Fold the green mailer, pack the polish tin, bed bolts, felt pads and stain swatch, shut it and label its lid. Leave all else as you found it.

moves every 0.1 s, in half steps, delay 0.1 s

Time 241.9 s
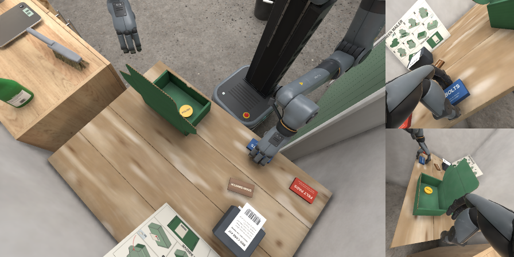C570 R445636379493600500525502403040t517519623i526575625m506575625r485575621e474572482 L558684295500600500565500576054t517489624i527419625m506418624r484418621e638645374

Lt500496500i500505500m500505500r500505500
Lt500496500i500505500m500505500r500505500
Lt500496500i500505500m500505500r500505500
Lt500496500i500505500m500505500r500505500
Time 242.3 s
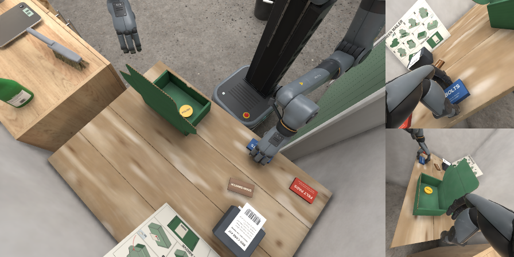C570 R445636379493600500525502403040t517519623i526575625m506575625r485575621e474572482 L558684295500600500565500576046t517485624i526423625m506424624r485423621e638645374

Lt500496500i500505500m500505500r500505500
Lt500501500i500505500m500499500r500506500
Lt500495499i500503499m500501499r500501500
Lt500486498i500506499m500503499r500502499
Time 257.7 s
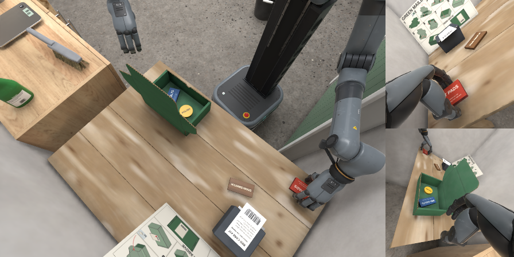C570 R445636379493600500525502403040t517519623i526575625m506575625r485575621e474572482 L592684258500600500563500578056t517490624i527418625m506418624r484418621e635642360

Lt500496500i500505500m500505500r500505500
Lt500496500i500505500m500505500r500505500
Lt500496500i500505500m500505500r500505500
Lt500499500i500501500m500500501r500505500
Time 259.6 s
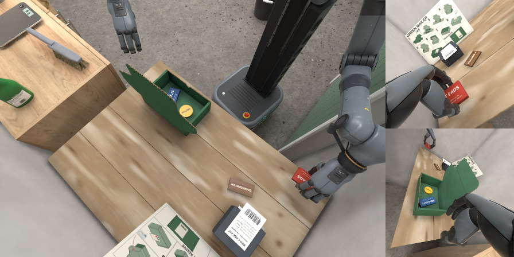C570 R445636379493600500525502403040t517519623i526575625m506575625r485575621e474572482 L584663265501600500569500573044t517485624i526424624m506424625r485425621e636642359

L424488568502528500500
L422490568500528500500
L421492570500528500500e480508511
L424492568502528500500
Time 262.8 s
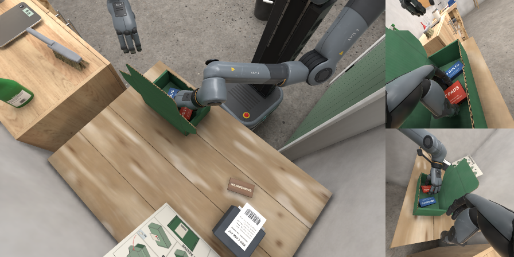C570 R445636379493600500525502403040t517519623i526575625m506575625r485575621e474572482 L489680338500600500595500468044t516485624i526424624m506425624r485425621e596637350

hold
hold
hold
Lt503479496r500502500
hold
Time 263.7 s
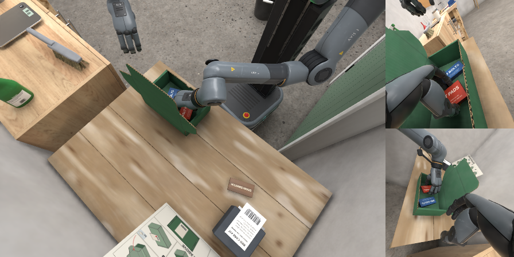C570 R445636379493600500525502403040t517519623i526575625m506575625r485575621e474572482 L489680338500600500595500468045t517486624i526424624m506424624r485425621e596637350

Lt499501500i500498500m500498500r500498500
Lt500501500i500498500m500497500r500497500
Lt500503500i500496500m500496500r500496500
Lt500506500i501494500m500493500r499492500
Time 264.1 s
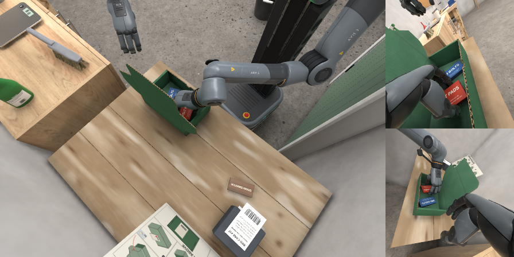C570 R445636379493600500525502403040t517519623i526575625m506575625r485575621e474572482 L489680338500600500595499468051t516488624i526421624m506421624r485421621e596637350

Lt500504500
Li500496500
hold
hold
Lt500499500
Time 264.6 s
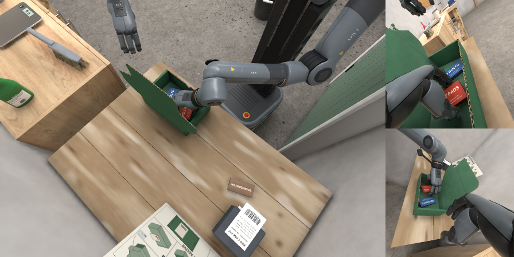C570 R445636379493600500525502403040t517519623i526575625m506575625r485575621e474572482 L489680338500600500595499468060t516492624i527415624m506415624r484415621e596637350

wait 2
L502454502t500503500i500496500m500496500r500497500
L504410501500498500500t500505500i500495500m500495500r500496500
L515396492500492500500
L533408480500486500500r500498500
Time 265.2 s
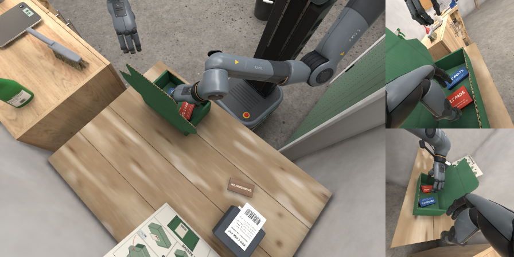C570 R445636379493600500525502403040t517519623i526575625m506575625r485575621e474572482 L489667338500600500595500469067t516494624i527412625m506412624r484412621e596636349

L558438464500474500500
L580470447502464500500
L589490440502458498500
L590498438500458498500
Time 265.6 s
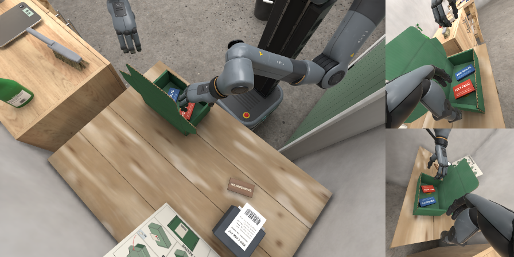C570 R445636379493600500525502403040t517519623i526575625m506575625r485575621e474572482 L503656329500600500599500490069t516496624i527411625m506411624r484411621e605638347

L590502438500458498500e565518525
L590502438500456500500
L582506433500452500500
L574510424498448498500
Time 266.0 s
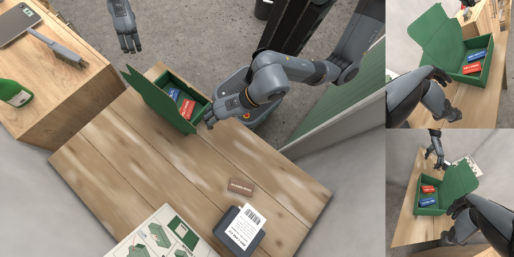C570 R445636379493600500525502403040t517519623i526575625m506575625r485575621e474572482 L522656315499600501597501523069t516496624i527411625m506411624r484411621e619641352

L559518415498442498500
L543524411500438498500
L533526408500436500500
L529528407498438500500
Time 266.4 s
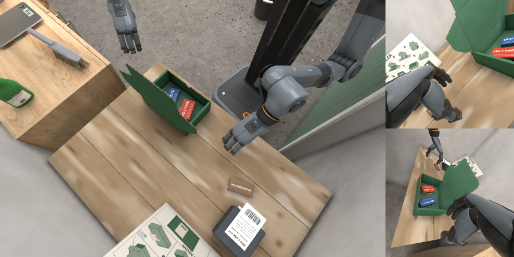C570 R445636379493600500525502403040t517519623i526575625m506575625r485575621e474572482 L534660297500600501578499562069t516496624i527411625m506411624r484411621e624643356

L527528409498438498500
L527528411498438498500
L520522428498450500500
L513516449498464500500
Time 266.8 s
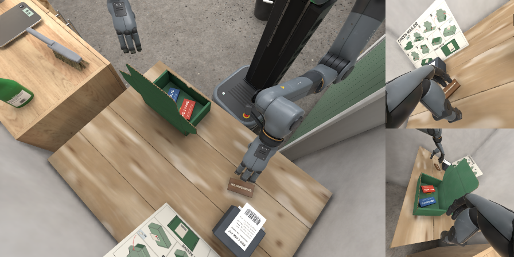C570 R445636379493600500525502403040t517519623i526575625m506575625r485575621e474572482 L540666277500600501543499590069t516496624i527411625m506411624r484411621e617643355

L506508473498480500500
L501502492
hold
hold
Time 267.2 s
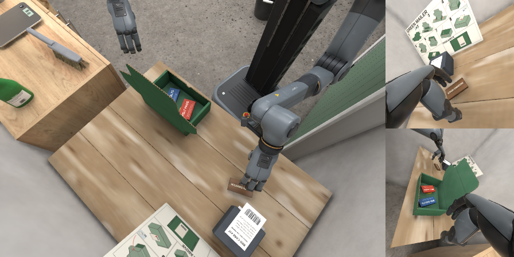C570 R445636379493600500525502403040t517519623i526575625m506575625r485575621e474572482 L541667272500600501531499595069t516496624i527411625m506411624r484411621e613642354

L497522493t500503500i500497500m500497500r500497500
L492544485t500508500i501492500m500492500r499491500
L491550479t500510500i501490500m500490500r499490500
L491546477
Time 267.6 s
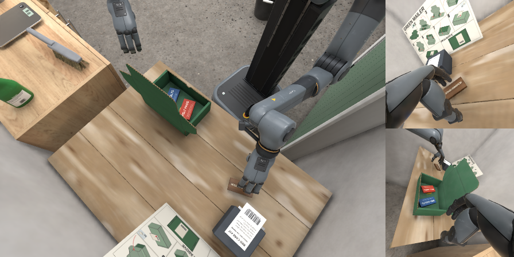C570 R445636379493600500525502403040t517519623i526575625m506575625r485575621e474572482 L540673270500600501532499595079t516501624i528405625m506406625r483405621e613642354

L495536479
L496522483
L496512485
L496510487
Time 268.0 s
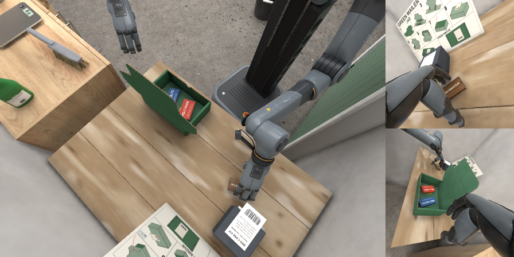C570 R445636379493600500525502403040t517519623i526575625m506575625r485575621e474572482 L538680266500600501532499595090t516507624i528400624m506400624r483401621e611641351

L497512492
L499512496
hold
hold
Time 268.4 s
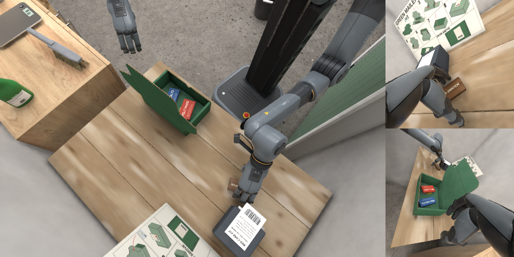C570 R445636379493600500525502403040t517519623i526575625m506575625r485575621e474572482 L538683264500600501532499595090t516507624i528400625m506400624r483401621e610640350

hold
L500502500
L500506500
L500510500
L500510500
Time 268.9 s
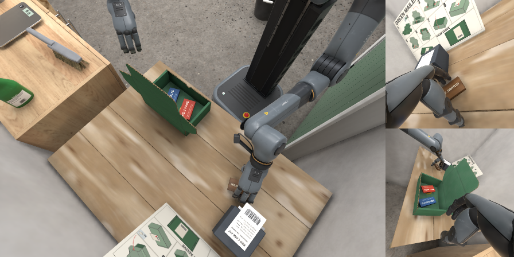C570 R445636379493600500525502403040t517519623i526575625m506575625r485575621e474572482 L538684264500600500532500595090t516507624i528400625m506400624r483401621e610640351

L500510500
L500500500
hold
hold
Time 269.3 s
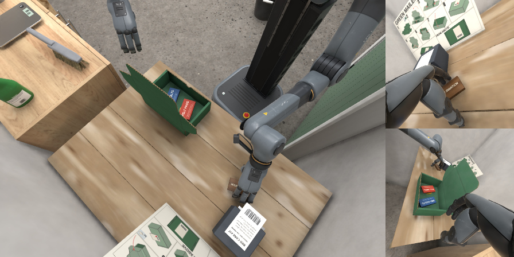C570 R445636379493600500525502403040t517519623i526575625m506575625r485575621e474572482 L538684264500600500532500595090t516507624i528400625m506400624r483401621e610640351

hold
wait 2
Lt501496500i500505500m500504500r500504500
L500500500t501495500i499506500m500505500r500505500
Lm500505500
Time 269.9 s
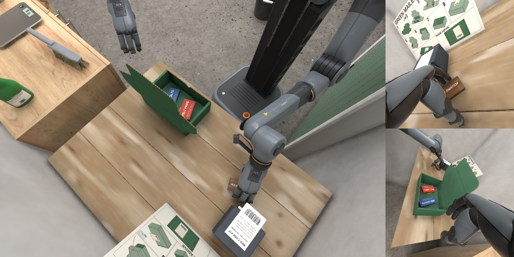C570 R445636379493600500525502403040t517519623i526575625m506575625r485575621e474572482 L538684264500600500532500595084t517503624i528404625m506403624r483404621e610640351

Lt500496500i499505500m500505500r500505500
Lt500496500i499506500m500505500r500505500
Lt500496500m500505500r500505500
Lt500496500i499506500m500505500r500505500
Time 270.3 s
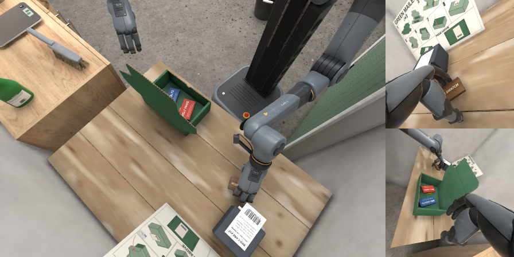C570 R445636379493600500525502403040t517519623i526575625m506575625r485575621e474572482 L538684264500600500532500595074t517499624i528410625m506408624r483409621e610640351

Lt500496500i499506500m500505500r500505500
Lt500496500i499506500m500505500r500505500
Lt500496500i499505500m500505500r500505500
Lt500496500i499505500m500505500r500505500
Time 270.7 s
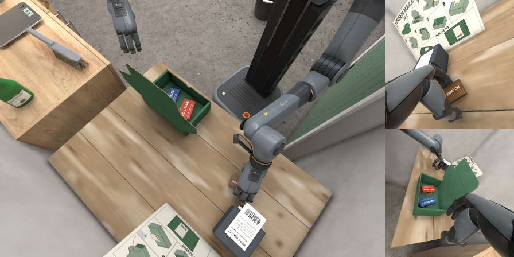C570 R445636379493600500525502403040t517519623i526575625m506575625r485575621e474572482 L538684264500600500532500595062t517494624i527417625m506414624r484415621e609640351

Lt500496500i500505500m500505500r500505500
Lt500496500i500505500m500505500r500505500
Lt499496500i500505500m500505500r500505500
Lt499496500i500505500m500505500r500505500
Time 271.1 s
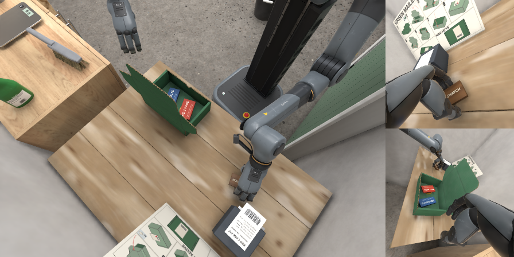C570 R445636379493600500525502403040t517519623i526575625m506575625r485575621e474572482 L538684264500600500532500595054t517490624i526422625m506419624r484420621e609640351

Lt500496500i500505500m500505500r500505500
Lt500496500i500505500m500505500r500505500
Lt500496500i500505500m500505500r500505500
Lt500500499i500505500m500504500r500505500
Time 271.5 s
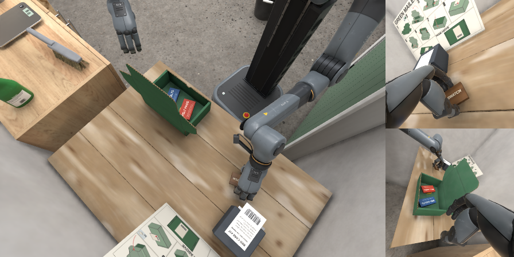C570 R445636379493600500525502403040t517519623i526575625m506575625r485575621e474572482 L538684264500600500532500595044t517486624i526427625m506425624r485426621e609640351

Li500499500m500504500r500499500
Li500499500m500505500r500499500
Lt500499500m500502500
Lt500492500i500505499m500500499r500501500
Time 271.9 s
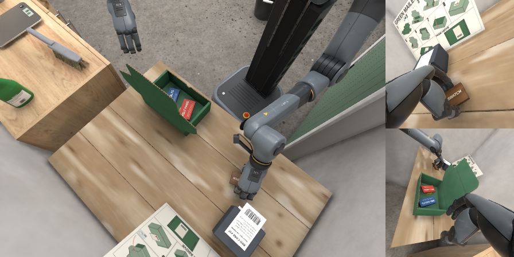C570 R445636379493600500525502403040t517519623i526575625m506575625r485575621e474572482 L538684264500600500532500595043t517488623i526428625m506429625r485426621e610640351

Lt501484499i499509498m500502499r500502499
Lt501477497i499513497m500505498r500503499
hold
Li499513497m500507498
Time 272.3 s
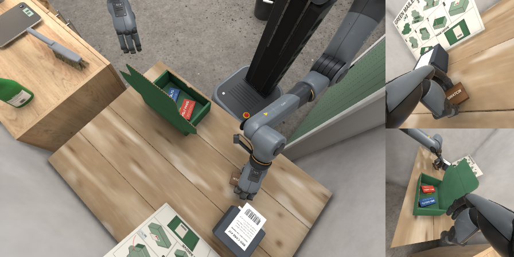C570 R445636379493600500525502403040t517519623i526575625m506575625r485575621e474572482 L538684264500600500532500595040t516485623i526429624m506428624r485428621e610640351

hold
hold
L505464523500502500500
L508428546500508500500
L505418565500520500500
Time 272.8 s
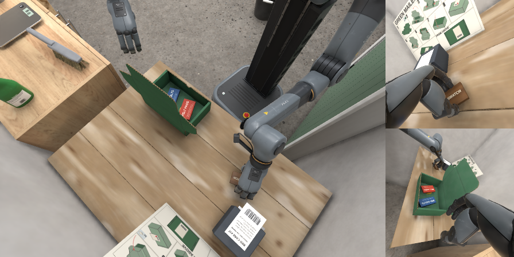C570 R445636379493600500525502403040t517519623i526575625m506575625r485575621e474572482 L538682266500600500532500595040t516485623i526430624m506428624r485428621e610641352

L499428577500534500500
L494440582500544500500
L490446585502552498500
L484456585502556498500
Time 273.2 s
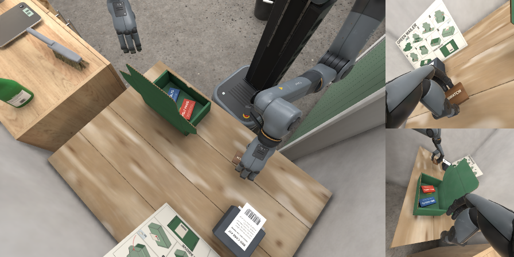C570 R445636379493600500525502403040t517519623i526575625m506575625r485575621e474572482 L538666281500600499553501585040t516485623i526430624m506428624r485428621e618643357

L478464584502560500500t503479496
L474476581502562500500
L471482577502562500500
L463488576502562500500
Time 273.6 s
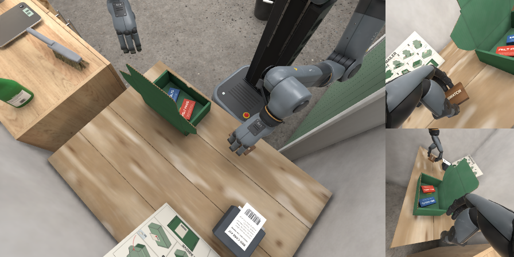C570 R445636379493600500525502403040t517519623i526575625m506575625r485575621e474572482 L534658299500600499583500555040t517485623i526430624m506428624r485428620e624643357

L453492574502560500500
L439494572502552500500
L427496570502542500500
L418498565502532500500
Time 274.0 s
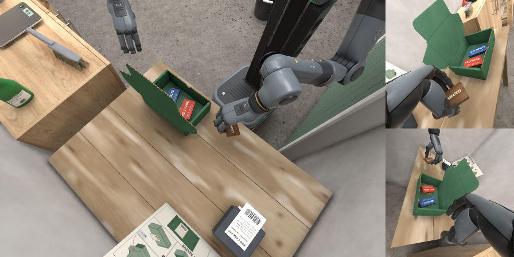C570 R445636379493600500525502403040t517519623i526575625m506575625r485575621e474572482 L525656315500600499599500516040t517485623i526430624m506428624r485428620e623641353

L415500561502524500500
L415500559500522500500
L415500557500520502500
L415500557500520502500
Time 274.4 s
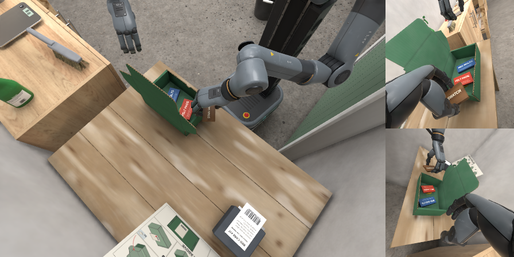C570 R445636379493600500525502403040t517519623i526575625m506575625r485575621e474572482 L507657329501600500600499495040t517485623i526430624m506428624r485428620e610639349

L417500557500520502500
L415500557502520502500
L415502557502518502500e433468486
L419516555500518502500e441460475
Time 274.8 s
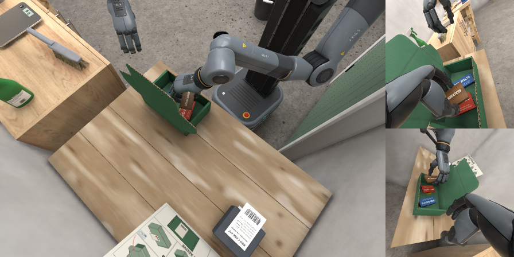C570 R445636379493600500525502403040t517519623i526575625m506575625r485575621e474572482 L488657341501600500598499480040t517485623i526430624m506428624r485428620e594635349

L431536547500516502500e450464483
L453564532500510502500e471476490
L478584515500506502500e491492495
L496578501e502504502
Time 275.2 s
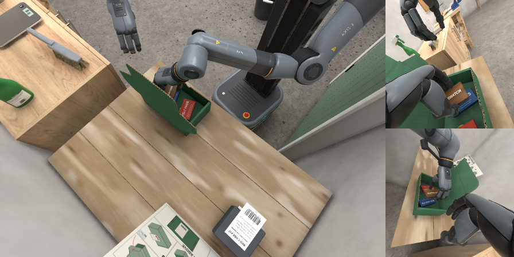C570 R445636379493600500525502403040t517519623i526575625m506575625r485575621e474572482 L473665351501600499595499469040t517485623i526430624m506428624r485428620e583628345

L502560498e505508507
L504532501
hold
hold
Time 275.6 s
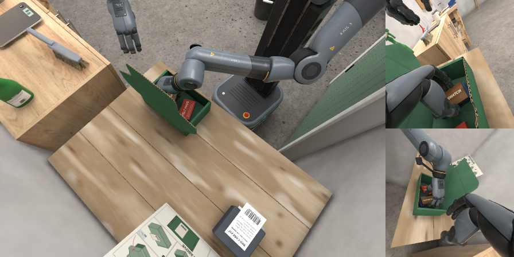C570 R445636379493600500525502403040t517519623i526575625m506575625r485575621e474572482 L473678352500600500595500468040t517485623i526430624m506428624r485428620e583628346

hold
L500502498
L500506500
L500510500
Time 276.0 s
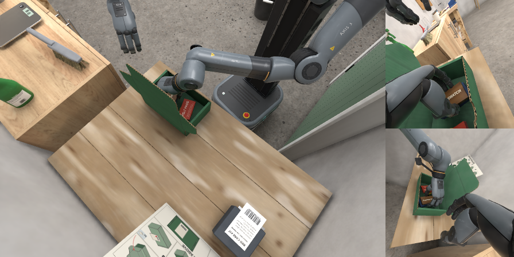C570 R445636379493600500525502403040t517519623i526575625m506575625r485575621e474572482 L473678351500600500595500468040t517485623i526430624m506428624r485428620e584629346

L500512500
L500510500
L500500500
hold
